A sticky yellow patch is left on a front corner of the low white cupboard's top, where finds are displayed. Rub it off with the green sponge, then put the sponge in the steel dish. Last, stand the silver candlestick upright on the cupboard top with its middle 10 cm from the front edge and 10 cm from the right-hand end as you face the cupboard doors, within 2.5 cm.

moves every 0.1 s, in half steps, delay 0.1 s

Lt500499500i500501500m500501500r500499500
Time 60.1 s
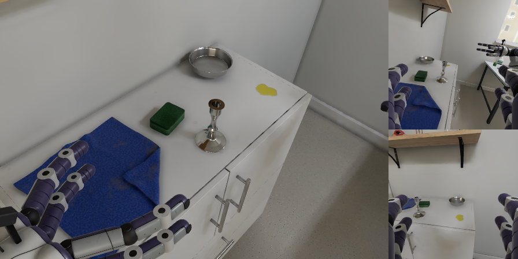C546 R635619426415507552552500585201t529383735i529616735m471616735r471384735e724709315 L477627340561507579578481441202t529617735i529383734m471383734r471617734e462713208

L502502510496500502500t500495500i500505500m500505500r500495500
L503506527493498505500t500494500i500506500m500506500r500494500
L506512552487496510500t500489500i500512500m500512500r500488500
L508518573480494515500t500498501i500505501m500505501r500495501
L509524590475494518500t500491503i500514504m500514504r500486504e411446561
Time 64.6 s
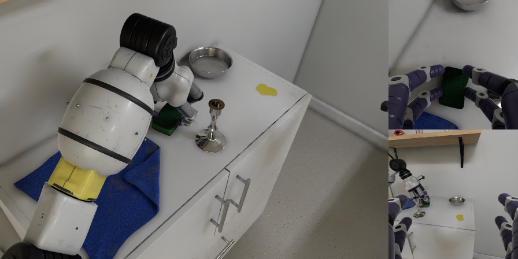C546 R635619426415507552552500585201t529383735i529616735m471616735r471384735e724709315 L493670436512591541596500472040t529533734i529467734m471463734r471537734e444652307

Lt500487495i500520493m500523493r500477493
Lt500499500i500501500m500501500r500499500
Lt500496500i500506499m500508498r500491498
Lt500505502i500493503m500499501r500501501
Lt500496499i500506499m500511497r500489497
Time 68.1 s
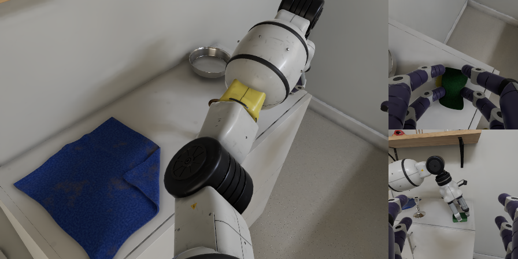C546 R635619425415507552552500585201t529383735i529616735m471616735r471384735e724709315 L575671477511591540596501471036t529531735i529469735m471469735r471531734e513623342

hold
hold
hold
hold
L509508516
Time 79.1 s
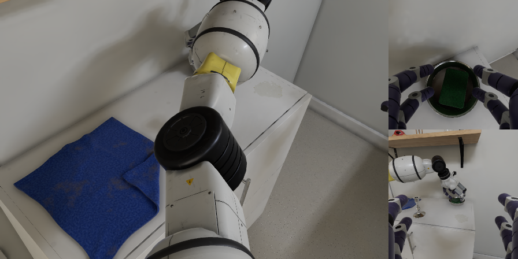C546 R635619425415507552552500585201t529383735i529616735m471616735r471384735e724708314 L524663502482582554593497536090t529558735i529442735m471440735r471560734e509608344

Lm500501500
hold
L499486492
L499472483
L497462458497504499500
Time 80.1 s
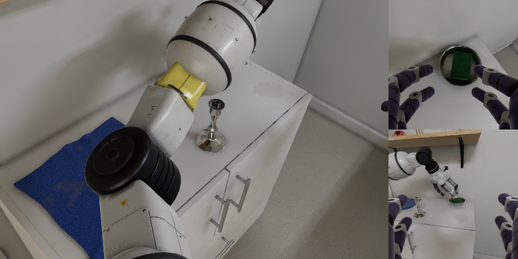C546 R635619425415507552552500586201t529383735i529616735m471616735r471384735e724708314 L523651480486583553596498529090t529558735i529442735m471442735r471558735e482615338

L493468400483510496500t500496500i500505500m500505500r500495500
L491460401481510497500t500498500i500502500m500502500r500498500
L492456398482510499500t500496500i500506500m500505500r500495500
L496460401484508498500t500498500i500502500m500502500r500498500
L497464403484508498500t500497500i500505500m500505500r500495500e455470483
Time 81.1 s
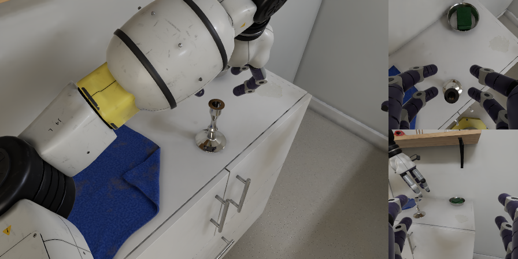C546 R635619425415507552552500585201t529383735i529616735m471616735r471384735e724709314 L523635424495591542599501511073t529550734i529451734m471450734r471549735e445605322

Re497498499 L502504431485508496500e468466477
L502502451488506497500e480468485
L503504472
L501502493
hold
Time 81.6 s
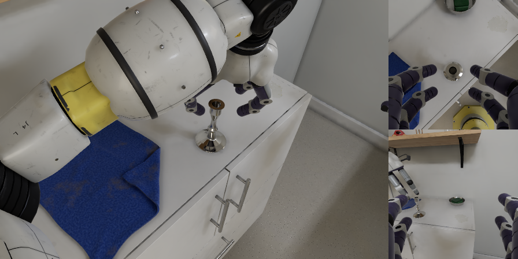C546 R635619426415507552552500585201t529383735i529616735m471616735r471384735e724709315 L524636410498593536600500505075t529550734i529450734m471450734r471550734e436598315

hold
L500512500t500498500i500502500m500502500r500498500
L500526500t500497500i500504500m500504500r500496500
L499544498t500496500r500496500
L499552498t500496499i500506499m500505499r500494499
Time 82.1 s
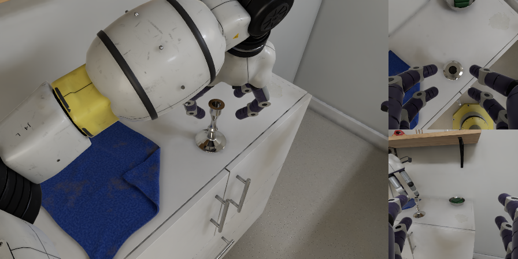C546 R635619426415507552552500585201t529383735i529616735m471616735r471384735e724709315 L524639410498594535600500505070t529548734i529452734m471452734r471548734e436599316

L500550500t500496500i500503500m500503500r500496500
L500544500i500505499m500505499r500495499
L500534500t500497501i500502501m500503501r500498501
L499524498t500497499i500505499m500505499r500495499
L500512500t500491498i500513498m500512498r500487498
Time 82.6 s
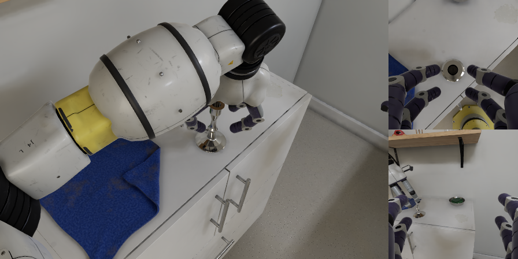C546 R635619425415507552552500585201t529383735i529616735m471616735r471384735e724709315 L523651410498594535600500506059t529543735i529458734m471458734r471542734e435606314

L500504500t500500501i500500501m500500501r500500501
Lt500503501i500496501
Lt500497501i500503501m500503501r500497501
Lt500488500i500512500m500512500r500488500
Lt500488500m500512500r500487500
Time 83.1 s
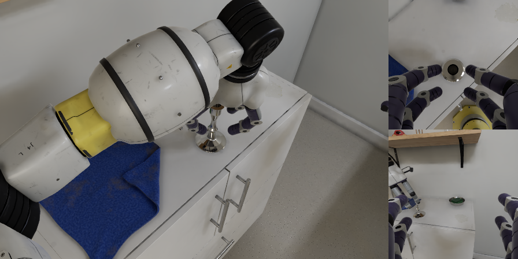C546 R635619426415507552552500585201t529383735i529616735m471616735r471384735e724709315 L523652410498594535600500505048t529537735i529464734m471464735r471536735e434606314

Lt500488500i500506500m500512500r500488500
Lt500498499i500504499m500502499r500498499
Lt500493496i500513495m500507496r500493496
Lt500489495i500521493m500513494r500487494
Lt500486495i500522492m500514494r500486494
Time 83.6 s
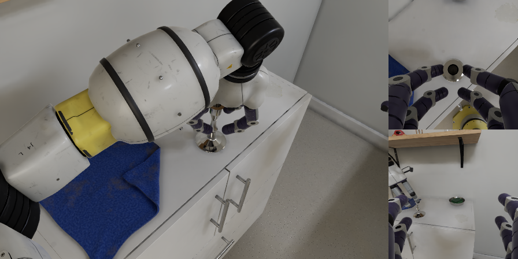C546 R635619426415507552552500585201t529383735i529616735m471616735r471384735e724709315 L523652410498594535600500506036t529530734i529469735m471478732r471521732e434606314

R500500500 Lt500485495i500522492m500511496r500490496
Li500522493m500505499r500495499
hold
hold
hold
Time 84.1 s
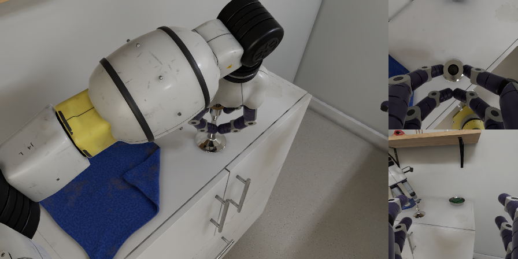C546 R635619426415507552552500585201t529383735i529616735m471616735r471384735e724709315 L523652410498594535600500506035t529530734i529469734m471488729r471511729e434606314

L504484505
L510470513
L529460535500502500500
L546462554500506500500
L560472572501506502500
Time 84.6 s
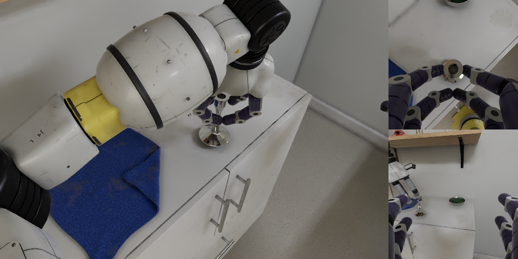C546 R634619425415507552552500585201t529383735i529616735m471616735r471384735e724709315 L527647415499594534600500504034t529530734i529470735m471488729r471511729e438604317

L566486580503506501500
L567496582504508500500
L568498584506508499500
L567498582509506500500
L569496583509506500500
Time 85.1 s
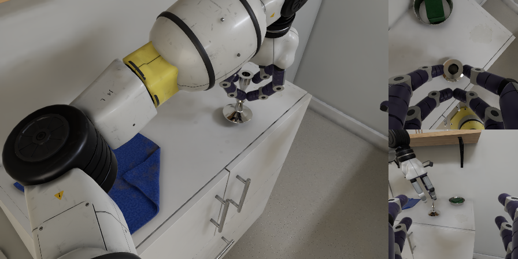C546 R634619426415507552552500585201t529383735i529616735m471616735r471384735e724709315 L545645436501595531600500497034t529530734i529470735m471488729r471511729e460598331

L567494582509508500500
L564492581509508500500
L563494577509506500500
L557500571509506500500
L549508561509504500500
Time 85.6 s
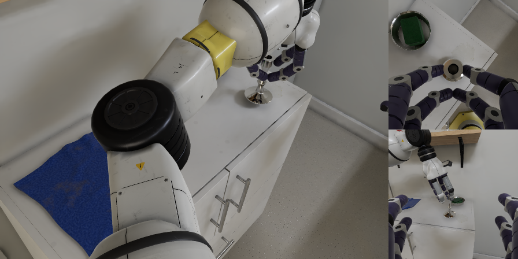C546 R635619426415507552552500585201t529383735i529616735m471616735r471384735e724709315 L562644458503595531600500491034t529530734i529470735m471488729r471511729e486593341

L537514549509504500500
L527522536
L518528525
L507524512
L502516505
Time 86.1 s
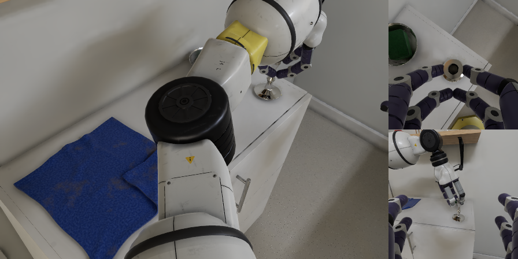C546 R635619426415507552552500585201t529383735i529616735m471616735r471384735e724709315 L571651468504595532599500488034t529530734i529470735m471488729r471511729e504593344

hold
hold
hold
hold
L500504500
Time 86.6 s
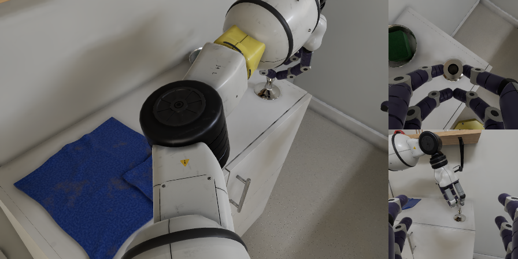C546 R635619425415507552552500585201t529383735i529616735m471616735r471384735e724709315 L571651468504594535599500488034t529529734i529470735m471488729r471511729e502595343

hold
hold
hold
hold
hold
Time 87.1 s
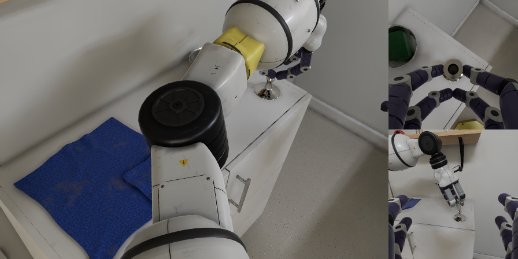C546 R635619425415507552552500585201t529383735i529616735m471616735r471384735e724709315 L571651468504594535599500488034t529529734i529470735m471488729r471511729e502595343

hold
hold
hold
hold
hold
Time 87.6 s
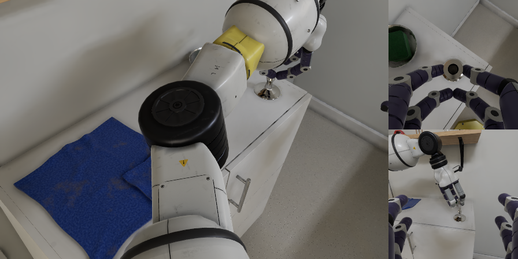C546 R635619425415507552552500585201t529383735i529616735m471616735r471384735e724709315 L571651468504594535599500488034t529529734i529470735m471488729r471511729e502595343

hold
hold
hold
hold
hold
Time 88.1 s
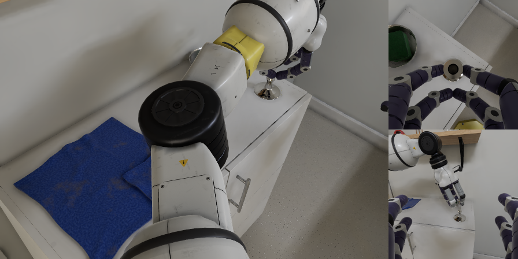C546 R635619425415507552552500585201t529383735i529616735m471616735r471384735e724709315 L571651468504594535599500488034t529529734i529470735m471488729r471511729e502595343

hold
hold
hold
hold
hold
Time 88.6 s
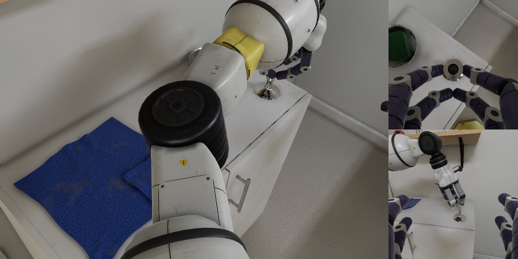C546 R635619425415507552552500585201t529383735i529616735m471616735r471384735e724709315 L571651468504594535599500488034t529529734i529470735m471488729r471511729e502595343

hold
hold
hold
hold
hold
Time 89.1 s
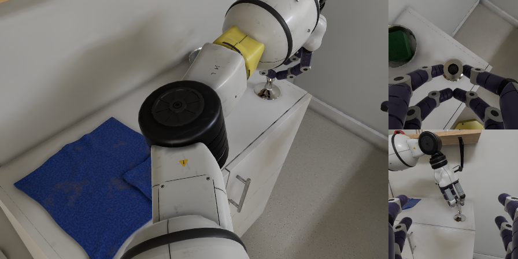C546 R635619425415507552552500585201t529383735i529616735m471616735r471384735e724709315 L571651468504594535599500488034t529529734i529470735m471488729r471511729e502595343

hold
hold
hold
L501506502t500492498i500513496m500501499r500499499
Lt500499500i500501500m500501500r500499500
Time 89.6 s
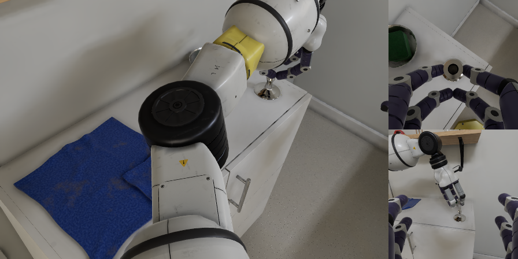C546 R635619425415507552552500585201t529383735i529616735m471616735r471384735e724709315 L571651468504594535599500488034t529529734i529470735m471488729r471511729e502595343

L500506500t500502500i500498500m500498500r500502500
Lt500504500i500496500m500496500r500504500
Lt500509500i500492500m500484502r500516502
Lt500519500i500483500m500472504r500529504
Lt500512500i500488500m500474504r500527504
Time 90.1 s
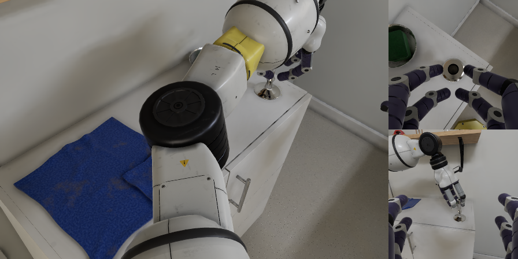C546 R635619426415507552552500585201t529383735i529616735m471616735r471384735e724709315 L571652468504594535599500488050t529538735i529463735m471477730r471522730e502595344

Lm500483503r500518503
Lt500499500m500492502r500508502
Lm500496501r500504501
L499498494t500505500i500494499m500492500r500508500
L497492484
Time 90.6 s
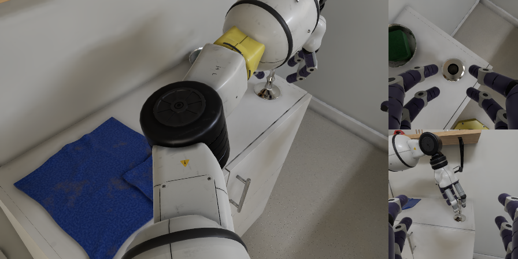C546 R635619426415507552552500585201t529383735i529616735m471616735r471384735e724709315 L571652468504594534599500488069t529547735i529453735m471454734r471546735e502595344

L494482466t500509500i500491500m500490500r500510500e463508495
L494472446t500507500i500493500m500492500r500508500
L492466432t500509500i500491500m500491500r500509500
L489458422t500508500i500492500m500492500r500508500
L489458420t500509500i500491500m500491500r500509500
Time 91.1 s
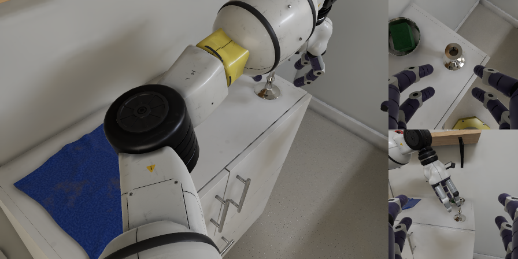C546 R635619426415507552552500585201t529383735i529616735m471616735r471384735e724709315 L569645455504593537599501488095t529560735i529440734m471441734r471560734e490596342

L490464428t500508500i500491500m500491500r500509500
L493474444t500508500i500491500m500491500r500509500
L496480460
L498486475t500503500
L500494489
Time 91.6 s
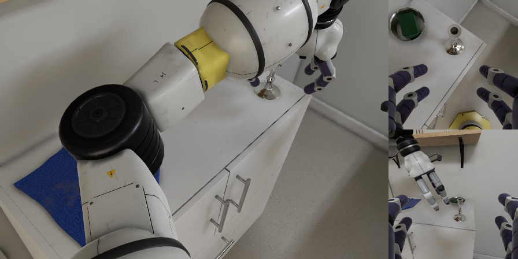C546 R635619425415507552552500585201t529383735i529616735m471616735r471384735e724709315 L567637439504593536599500488118t529572735i529428734m471428734r471572734e477594338

Lm500499500
hold
hold
hold
hold
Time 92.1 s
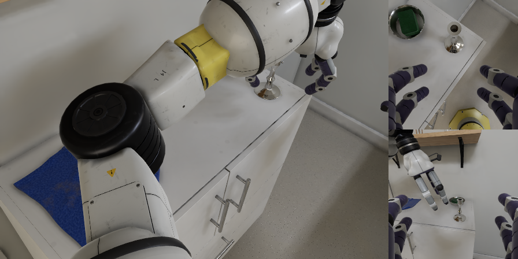C546 R635619425415507552552500585201t529383735i529616735m471616735r471384735e724709315 L567637439504594534599500488119t529573735i529428734m471428734r471572734e477593338

hold
hold
hold
hold
hold
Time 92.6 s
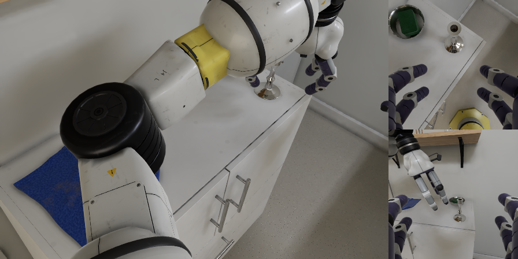C546 R635619426415507552552500585201t529383735i529616735m471616735r471384735e724709315 L567637439504594534599500488119t529573735i529428734m471428734r471572734e477593338

hold
hold
hold
hold
hold
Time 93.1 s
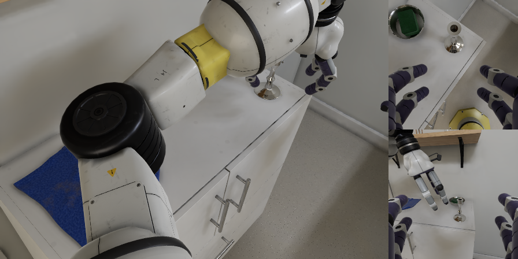C546 R635619426415507552552500585201t529383735i529616735m471616735r471384735e724709315 L567637439504594534599500488119t529573735i529428734m471428734r471572734e477593338

hold
hold
hold
hold
hold
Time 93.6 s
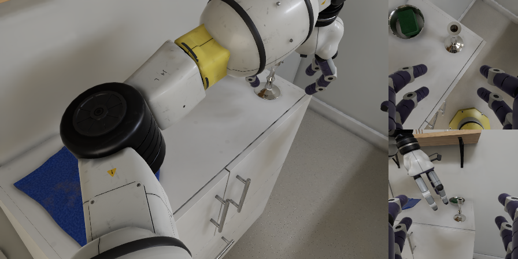C546 R635619426415507552552500585201t529383735i529616735m471616735r471384735e724709315 L567637439504594534599500488119t529573735i529428734m471428734r471572734e477593338

hold
hold
hold
hold
hold
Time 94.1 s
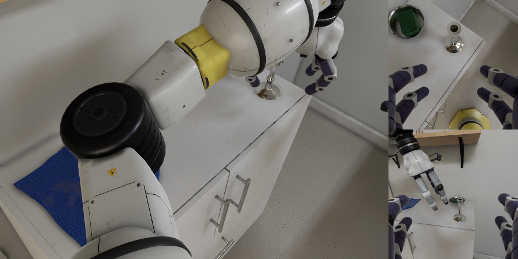C546 R635619426415507552552500585201t529383735i529616735m471616735r471384735e724709315 L567637439504594534599500488119t529573735i529428734m471428734r471572734e477593338

hold
hold
hold
hold
hold
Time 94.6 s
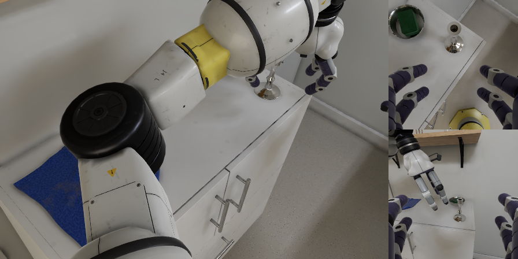C546 R635619426415507552552500585201t529383735i529616735m471616735r471384735e724709315 L567637439504594534599500488119t529573735i529428734m471428734r471572734e477593338

hold
hold
hold
hold
hold
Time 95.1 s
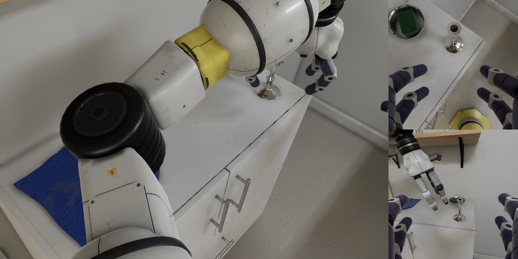C546 R635619426415507552552500585201t529383735i529616735m471616735r471384735e724709315 L567637439504594534599500488119t529573735i529428734m471428734r471572734e477593338

hold
hold
hold
hold
hold
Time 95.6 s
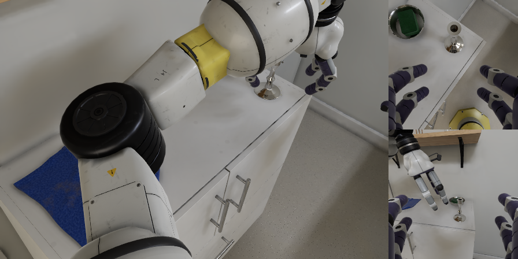C546 R635619426415507552552500585201t529383735i529616735m471616735r471384735e724709315 L567637439504594534599500488119t529573735i529428734m471428734r471572734e477593338

hold
hold
hold
hold
hold
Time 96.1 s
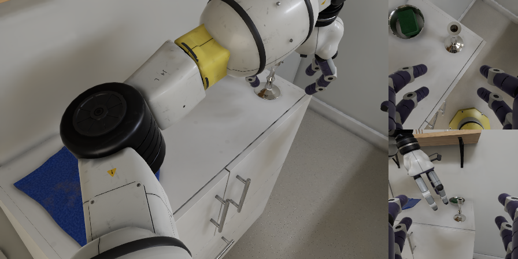C546 R635619426415507552552500585201t529383735i529616735m471616735r471384735e724709315 L567637439504594534599500488119t529573735i529428734m471428734r471572734e477593338

hold
hold
hold
hold
hold
